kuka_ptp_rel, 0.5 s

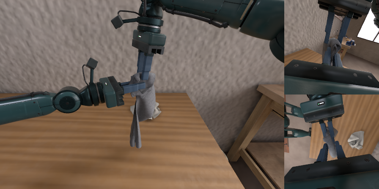R joints 122 8 -98 62 -53 98 -60, 488 -1 1166, -6 14 -99, 90 43 1, 25. L joints 89 52 -90 118 103 1 167, 481 6 1132, 41 -91 0, -91 -41 1, 8. Torso joints 364. Base. Head 0 31. Camera 119 0 1315, 85 0 -52, 0 -100 0

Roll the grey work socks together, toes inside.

R: PTP_REL {A1 1.42, A2 -0.97, A3 0.91, A4 -4.05, A5 0.51, A6 3.35, A7 -1.62}
R: GRIP(38.7)
L: GRIP(5.0)
